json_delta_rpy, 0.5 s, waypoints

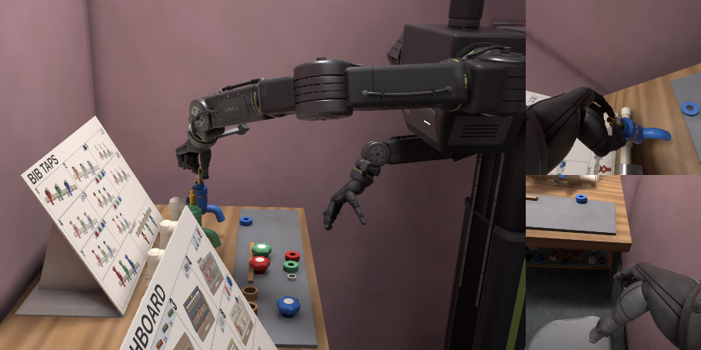R 207 -198 -24, -3 54 -84, 84 -44 -31, 81, tips 13 -10 103, 18 89 104, 3 90 105, -11 90 102, -24 88 86. L 586 -91 145, -1 0 -100, -42 91 0, 6, tips 15 -25 90, 16 -50 91, 5 -38 53, -9 -35 47, -18 -35 43. Camera 573 1100 570, -11 -94 -33, -99 10 3

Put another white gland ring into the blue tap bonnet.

{"right": {"position": {"x": -0.1, "y": 0.7, "z": -0.1}, "rotation": {"roll": -0.1, "pitch": 0.0, "yaw": 0.1}}, "left": {"position": {"x": -0.6, "y": 0.2, "z": -7.5}, "rotation": {"roll": 0.1, "pitch": -0.1, "yaw": -0.3}, "grip": 0.12, "thumb": {"thumb_x": 0.0, "thumb_y": 3.3, "thumb_z": 0.3}, "index": {"index_x": -0.3, "index_y": -3.1, "index_z": 0.4}, "middle": {"middle_x": 0.0, "middle_y": 0.0, "middle_z": -0.1}, "ring": {"ring_x": -0.3, "ring_y": 0.6, "ring_z": -0.1}, "little": {"little_x": 0.3, "little_y": 0.0, "little_z": -0.1}}}
